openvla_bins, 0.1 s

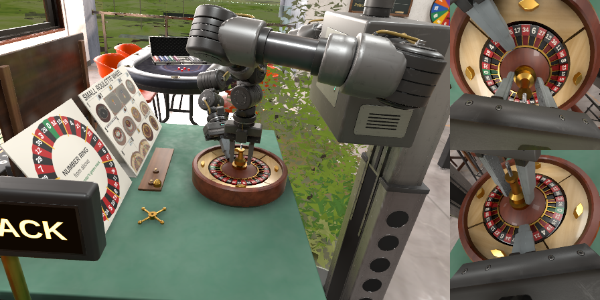R 13 19 1078, 30 91 -28, -89 16 -43, 0. L 49 29 1009, -6 89 44, 98 14 -14, 45. Base. Camera 557, 6 -89 -45

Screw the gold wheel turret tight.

128 128 128 128 128 128 0 128 128 128 131 90 108 104 128 128 128
